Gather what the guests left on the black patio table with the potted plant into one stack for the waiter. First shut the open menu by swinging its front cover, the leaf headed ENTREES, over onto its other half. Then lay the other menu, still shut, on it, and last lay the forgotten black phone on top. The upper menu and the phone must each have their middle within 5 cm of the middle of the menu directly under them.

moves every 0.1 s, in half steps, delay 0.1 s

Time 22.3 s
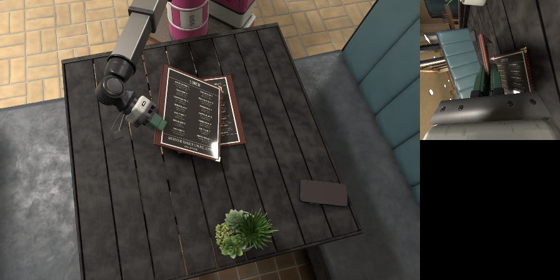C567 R469747367579550465446584500008e436724409

R570522545500478498500
R551532535502488499500
R528524521
hold
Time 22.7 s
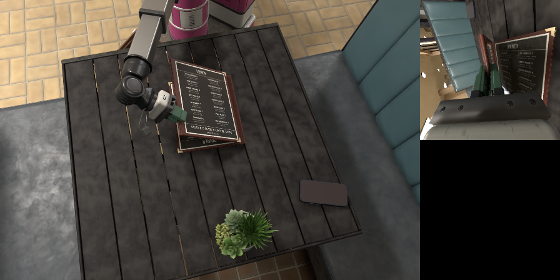C567 R484751377584550479447584491008e447728412

hold
hold
hold
R493506496
R488516491500502498540
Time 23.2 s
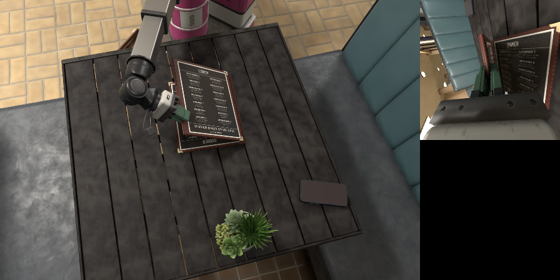C567 R485752378584550480447584491008e448729413

R489512493500502498540
R496504499500500498540
R498500500500500500540
R498498500500500500527
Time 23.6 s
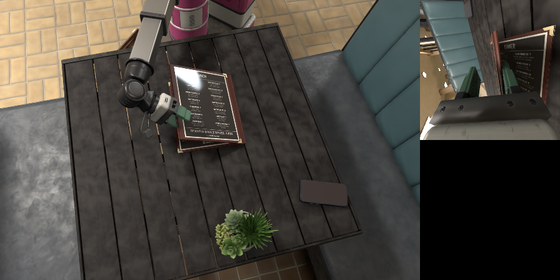C567 R484755377584549479448585491048e447732412

hold
R498502501501500502500
R490524500500500510500
R482548498497500520500
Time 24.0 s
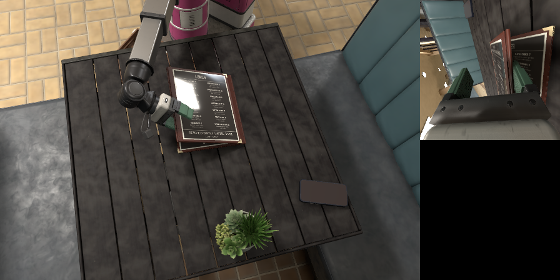C567 R484755377584550479447585491075e447732412

R484562498496500528500
R490564500495500530500
R490558500495500521500
R484550498
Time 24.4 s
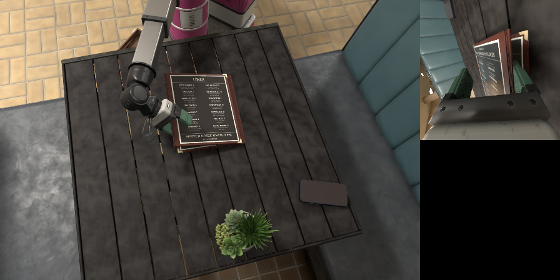C567 R481767376574563478434574489075e449737412

R476534496499500504500
R470518495
R466506494
R466502494
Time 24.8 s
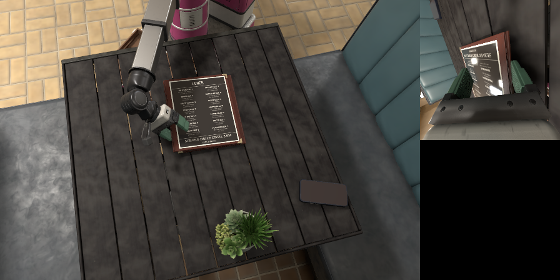C567 R477775376571566477430571488075e446743412

R476498496
hold
hold
hold
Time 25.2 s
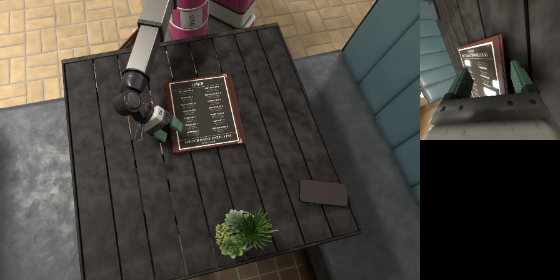C567 R472776375571566477430571488075e442743411

R503454497500498500517
R512418493498496501519
R544430479492486506500
R581470470487476511500
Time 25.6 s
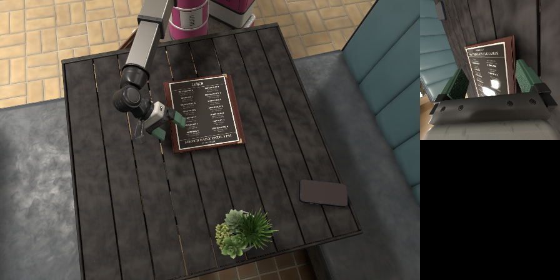C567 R474765374571567478430570486094e443735410

R601494462485472513500
R604500461485470513500
R602502460485470513500
R602502460485470513500
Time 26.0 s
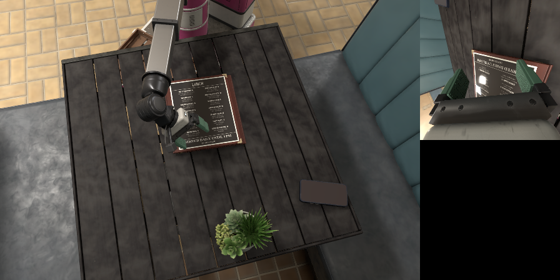C567 R495764366568572485429560464094e461731400

R603502462485472511500
R603502462485472511500
R601502462483470512500
R599502462483470512500
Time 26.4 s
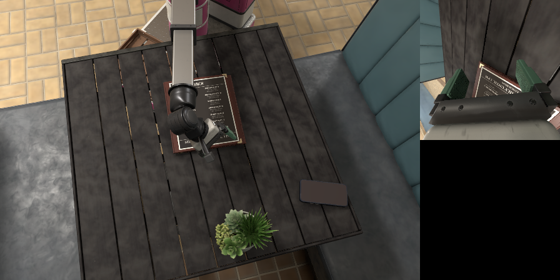C567 R517766358564576491434549443094e482729389

R601500462485470513500
R601500462485472513500
R602500460485472513500
R600502460485470513500
